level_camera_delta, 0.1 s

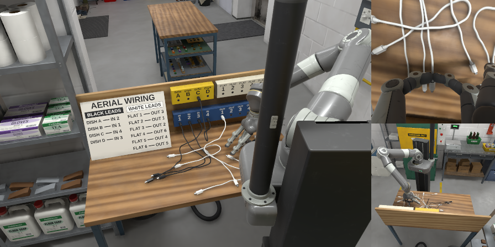R 284 897 1028, 0 100 0, -95 0 -33, 0, tips 0 -13 159, 30 119 162, 0 9 161, -30 117 163. Base. Camera 944, -3 59 80, 100 4 0

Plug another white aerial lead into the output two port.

R500500500500500500500t500503498i500498501m500494497r500500500 B500500500
